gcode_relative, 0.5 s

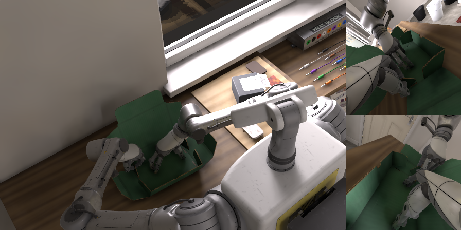R 583 -9 796, -1 5 -100, 27 96 4, 104, tips 9 -11 133, 26 112 135, 7 113 136, -11 44 71. L 636 116 833, 14 -1 -99, 12 99 1, 0, tips 19 -44 122, 19 -58 123, 7 -48 68, -11 -46 60. Base. Camera -393 584 2383, 55 -36 -75, -62 -78 -8

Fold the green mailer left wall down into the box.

T1 G91 G1 X0.0 Y0.0 Z0.0 A0.0 B0.0 C0.0 S92.1
T1 M100 (middle) 0.9 0.8 -1.3
T2 G91 G1 X-16.5 Y2.6 Z-16.7 A0.0 B-0.4 C-0.4 S0.0
